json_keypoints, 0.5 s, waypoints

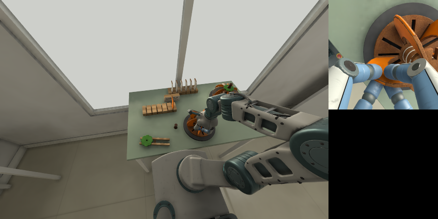R 281 -134 123, 9 -5 -99, 24 -97 7, 11, tips 0 -16 156, 15 0 157, 0 14 157, -14 0 157. Base. Camera 12 150 724, 59 -11 -80, -18 -98 0
{"arm": {"points": [270.0, -127.9, 242.1, 277.6, -119.0, 121.6, 284.9, -148.9, 123.8], "thumb": [0.0, -15.6, 156.5], "index": [15.0, 0.0, 156.8], "middle": [0.0, 14.3, 156.8], "ring": [-14.4, 0.0, 156.8]}, "base": [0.0, 0.0, 0.000]}

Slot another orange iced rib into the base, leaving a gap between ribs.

{"arm": {"points": [274.2, -129.9, 230.7, 283.9, -126.3, 110.7, 288.8, -145.7, 112.2], "thumb": [0.0, -12.7, 154.6], "index": [9.0, -1.0, 153.8], "middle": [0.0, 7.9, 153.6], "ring": [-8.5, -1.0, 153.9]}}
